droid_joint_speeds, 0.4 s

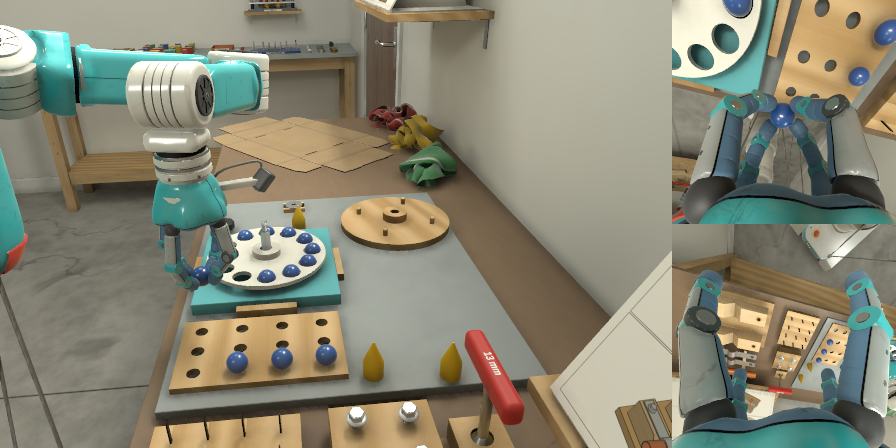R joints 116 50 -76 95 121 -97 -17, 405 -110 321, 0 0 -100, 0 100 0, 126, tips 0 -73 123, 72 0 123, 0 72 123, -72 0 123. L joints 62 61 -51 126 -93 99 77, 365 231 97, 0 0 -100, 100 2 0, 22, tips 0 17 122, 19 0 123, 0 -18 123, -17 0 122. Torso joints 440. Base. Camera 732 -188 425, -37 82 -45, 92 40 -2

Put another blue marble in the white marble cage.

[0.00, 0.00, 0.00, 0.00, 0.00, 0.00, 0.00, 0.00, 0.000, 0.000, 0.000, 0.000, 0.000, 0.000, 0.000, 0.000, 0.000, 0.000, 0.000, 0.000, -0.47, 0.93, 0.38, 0.36, 0.27, -0.30, 0.08, 0.94, 0.000, 0.000, 0.000, 0.000, 0.000, 0.000, 0.000, 0.000, 0.000, 0.000, 0.000, 0.000, 0.000, 0.000, 0.000, 0.000]
